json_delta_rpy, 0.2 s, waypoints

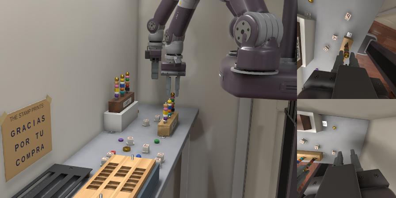R 430 -339 162, 0 0 -100, 21 -98 0, 26. L 326 -150 129, -1 0 -100, -100 -8 1, 22. Base. Camera 183 1201 424, 17 -96 -23, -98 -18 2

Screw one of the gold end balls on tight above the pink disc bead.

{"right": {"position": {"x": 0.1, "y": -0.1, "z": -0.1}}, "left": {"position": {"x": 0.2, "y": -0.2, "z": 0.2}, "rotation": {"roll": 0.1, "pitch": 0.0, "yaw": 28.9}}, "base": {"forward": -0.1, "left": 0.0, "turn_left": 0.0}}
